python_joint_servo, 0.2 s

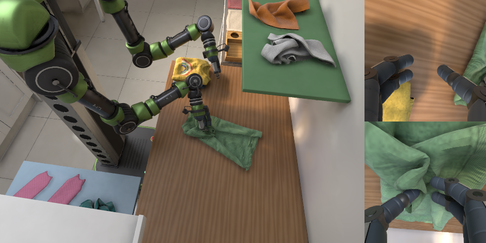R joints -40 12 88 -55 -112 -54, 524 -32 840, 43 -16 -89, 8 99 -14, 15, tips 0 -16 145, 12 15 147, -12 15 146. L joints 18 6 112 59 -100 93, 546 230 942, 37 -21 -90, 8 -96 26, 32, tips 0 25 146, 12 -24 147, -12 -24 147. Torso joints 626. Base. Camera 478 -573 1766, -7 51 -86, 99 14 0
right.servo_j([-0.695, 0.208, 1.533, -0.956, -1.947, -0.938])
right.gripper.move(0.015)
right.move_thumb(0.000, -0.016, 0.145)
right.move_index(0.012, 0.015, 0.147)
right.move_middle(-0.012, 0.015, 0.146)
left.servo_j([0.317, 0.100, 1.963, 1.035, -1.752, 1.628])
left.gripper.move(0.032)
left.move_thumb(0.000, 0.025, 0.146)
left.move_index(0.012, -0.024, 0.147)
left.move_middle(-0.012, -0.024, 0.147)
torso.move(0.626)
base.move(0.000, 0.000, 0.000)

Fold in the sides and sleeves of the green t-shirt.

right.servo_j([-0.691, 0.202, 1.548, -0.927, -1.936, -0.921])
right.gripper.move(0.022)
right.move_thumb(0.000, -0.020, 0.145)
right.move_index(0.012, 0.020, 0.147)
right.move_middle(-0.012, 0.020, 0.146)
left.move_middle(-0.012, -0.023, 0.147)
